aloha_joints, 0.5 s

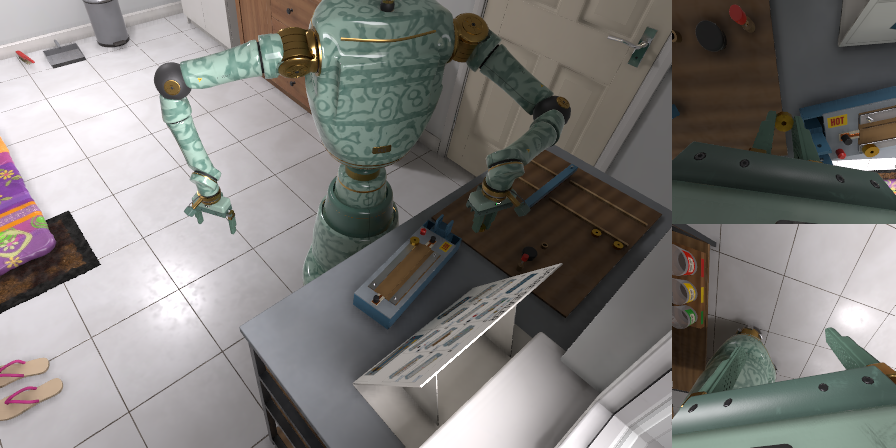R joints -24 85 -50 98 43 -18 88, 103 -523 682, 0 0 -100, -56 -83 0, 110. L joints 70 38 -74 100 107 -113 104, 472 180 907, 0 0 -100, 13 -99 0, 23. Torso joints 345. Base. Camera 1175 -427 1798, -65 19 -73, 24 97 3
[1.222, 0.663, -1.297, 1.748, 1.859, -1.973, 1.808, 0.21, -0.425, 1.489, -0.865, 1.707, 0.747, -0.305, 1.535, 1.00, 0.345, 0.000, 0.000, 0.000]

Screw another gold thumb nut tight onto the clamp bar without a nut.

[1.333, 0.475, -1.405, 1.610, 1.881, -1.929, 2.503, 0.00, -0.425, 1.489, -0.864, 1.707, 0.747, -0.305, 1.535, 1.00, 0.345, 0.000, 0.000, 0.000]
